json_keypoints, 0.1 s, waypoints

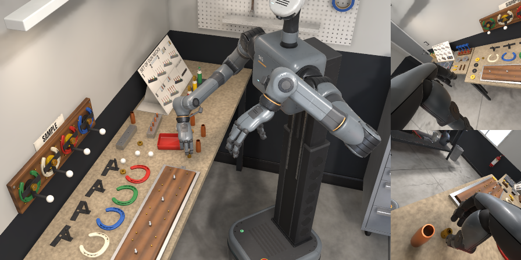R 407 -218 913, -1 0 -100, 38 92 0, 28, tips 17 25 123, 26 69 124, 6 68 125, -13 40 67. L 472 381 1430, 0 0 -100, -100 0 0, 96, tips 17 13 122, 29 -106 123, 6 -107 125, -18 -107 121. Base. Camera 1051 1259 2318, -33 -71 -63, -90 44 -3
{"right": {"points": [408.7, -217.8, 1032.5, 397.9, -239.7, 912.7, 416.1, -195.7, 912.4], "thumb": [16.8, 24.6, 123.4], "index": [25.5, 68.9, 124.4], "middle": [5.6, 68.4, 124.5], "ring": [-13.1, 40.5, 66.6]}, "left": {"points": [472.5, 380.7, 1550.1, 414.4, 380.7, 1430.1, 530.4, 380.7, 1430.1], "thumb": [16.9, 12.7, 121.9], "index": [29.1, -106.0, 123.5], "middle": [5.6, -106.9, 124.6], "ring": [-18.0, -107.0, 121.0]}, "base": [0.0, 0.0, 0.000]}

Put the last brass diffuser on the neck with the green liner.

{"right": {"points": [408.4, -217.2, 1011.4, 397.9, -239.2, 891.6, 416.4, -196.1, 891.3], "thumb": [16.9, 24.4, 123.4], "index": [25.4, 69.0, 124.4], "ring": [-13.3, 40.5, 66.7]}, "left": {"points": [472.4, 380.5, 1550.2, 414.3, 380.5, 1430.2, 530.3, 380.5, 1430.2]}, "base": [0.5, 0.0, -0.001]}
